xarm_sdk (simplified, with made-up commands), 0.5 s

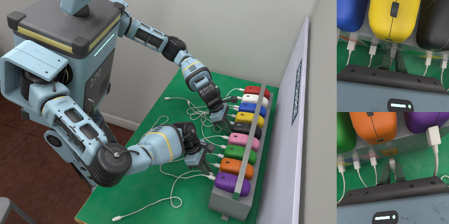R 575 -161 52, 54 -8 -84, -14 -99 1, 14. L 637 97 51, 57 -7 -82, -14 -99 -1, 14. Base. Camera 555 -798 917, -16 72 -67, 97 24 3
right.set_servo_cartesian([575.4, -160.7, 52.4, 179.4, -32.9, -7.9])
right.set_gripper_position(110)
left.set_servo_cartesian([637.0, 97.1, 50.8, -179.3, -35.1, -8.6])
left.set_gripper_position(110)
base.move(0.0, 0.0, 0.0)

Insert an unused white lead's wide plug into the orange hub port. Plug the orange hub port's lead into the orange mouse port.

right.set_servo_cartesian([587.8, -162.9, 52.8, 179.5, -33.0, -7.9])
right.set_gripper_position(2)
left.set_servo_cartesian([633.8, 97.0, 51.9, -179.3, -34.9, -8.6])
left.set_gripper_position(0)
base.move(0.1, 0.0, 0.0)
